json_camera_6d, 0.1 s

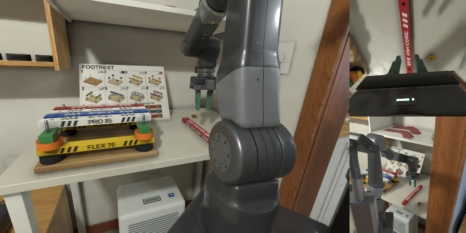R 115 -40 691, -4 95 30, 94 -7 34, 37. Base. Camera 286, 4 -95 -30
{"arm": {"position": [0.115, -0.040, 0.691], "rotation": [-0.340, -0.297, 0.892, 0.939, -0.067, 0.336], "gripper": 0.037}, "base": [0.000, 0.000, 0.000]}

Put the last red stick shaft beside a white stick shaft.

{"arm": {"position": [0.115, -0.034, 0.693], "rotation": [-0.340, -0.297, 0.892, 0.940, -0.067, 0.336], "gripper": 0.037}, "base": [0.000, 0.000, 0.000]}
